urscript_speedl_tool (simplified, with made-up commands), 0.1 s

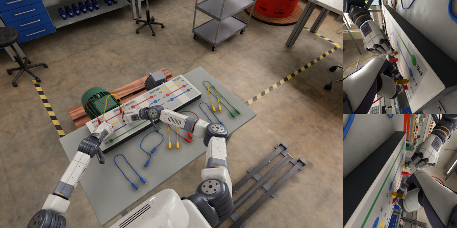R -237 980 690, -52 58 63, -80 -6 -60, 0, tips 13 38 123, 16 59 125, 7 45 63, -10 44 56, -22 42 51. L -345 976 607, -45 61 66, -81 4 -59, 0, tips 9 -37 123, 16 -57 124, 7 -45 63, -10 -43 56, -22 -42 51. Base. Camera 1043, 2 81 59, 100 -2 0

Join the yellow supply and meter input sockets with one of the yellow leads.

right: speedl(in_tool([0.000, 0.000, 0.000, 0.00, 0.00, 0.00]), a=5)
right: rq_move(254)
right: set_thumb([0.000, 0.000, 0.000])
right: set_index([0.000, 0.000, 0.000])
right: set_middle([0.000, 0.000, 0.000])
right: set_ring([0.000, 0.000, 0.000])
right: set_little([0.000, 0.000, 0.000])
left: speedl(in_tool([0.008, 0.011, 0.008, 0.00, 0.00, 0.00]), a=5)
left: rq_move(255)
left: set_thumb([0.000, 0.000, 0.000])
left: set_index([0.000, 0.000, 0.000])
left: set_middle([0.000, 0.000, 0.000])
left: set_ring([0.000, 0.000, 0.000])
left: set_little([0.000, 0.000, 0.000])
set_base([0.000, 0.000, 0.00])
